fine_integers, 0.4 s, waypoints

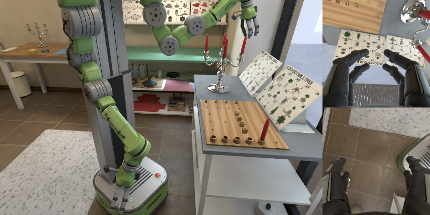R 340 -328 678, -20 -34 -92, -75 66 -8, 126, tips 18 -74 147, 18 74 147, -18 74 147, -18 -74 147. L 434 626 1197, 22 28 -93, -71 70 4, 31, tips 19 23 147, 18 -24 147, -18 -23 146, -18 23 146. Base. Camera 816 -596 1379, -57 66 -49, 76 65 -1
34035,-32813,67777,11334,-25472,3359,12610,1842,-7389,14665,1842,7376,14669,-1842,7375,14669,-1842,-7373,14670,43422,62595,119679,-10716,26004,2459,3110,1862,2343,14664,1842,-2367,14681,-1842,-2272,14618,-1842,2291,14617,0,0,0

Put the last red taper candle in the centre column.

34025,-32790,67788,11337,-25480,3344,12610,1843,-7381,14668,1842,7362,14675,-1842,7362,14674,-1842,-7362,14674,52553,53034,111698,-10683,26003,2245,3077,1862,2351,14662,1842,-2317,14672,-1842,-2292,14619,-1842,2301,14612,4,-8,-3
